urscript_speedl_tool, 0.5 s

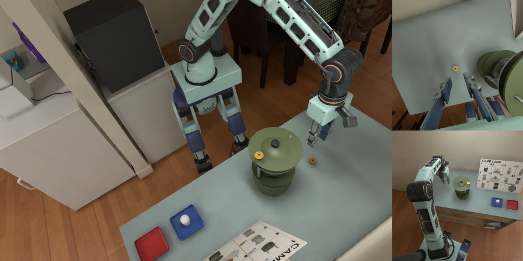R 260 685 455, 0 100 -2, -86 -1 -51, 37. Base. Camera 1706, -16 77 62, 98 20 0

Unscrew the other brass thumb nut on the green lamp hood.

speedl(in_tool([-0.010, 0.113, -0.189, 0.00, 0.00, 1.62]), a=5)
rq_move(187)
set_base([0.000, 0.000, 0.000])
